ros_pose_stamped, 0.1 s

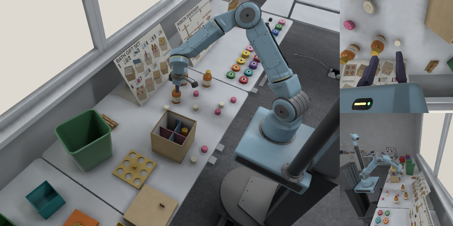R 558 77 187, 0 0 -100, -18 98 0, 41. Base. Camera 101 884 1093, 34 -55 -76, -85 -53 1
pose: {position: {x: 0.5582, y: 0.0771, z: 0.1865}, orientation: {x: -0.090, y: 0.996, z: 0.001, w: 0.002}}
gripper: {position: 0.0407}
base: {forward: 0.0000, left: 0.0000, turn_left: 0.000}

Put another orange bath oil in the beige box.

pose: {position: {x: 0.5904, y: 0.0372, z: 0.1735}, orientation: {x: -0.089, y: 0.996, z: 0.000, w: 0.004}}
base: {forward: 0.0000, left: 0.0003, turn_left: 0.000}
